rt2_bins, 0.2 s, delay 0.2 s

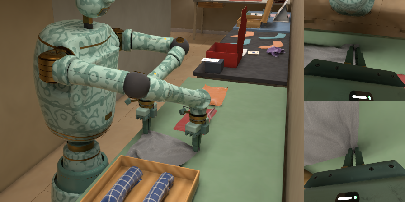R 557 -21 813, 0 0 -100, 29 96 0, 8. L 314 51 813, 0 0 -100, 14 99 0, 8. Base. Camera 813 -1222 1512, -32 87 -38, 94 35 0

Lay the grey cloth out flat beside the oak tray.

0 128 127 134 128 128 128 235 128 127 134 127 128 124 237 128 128 128
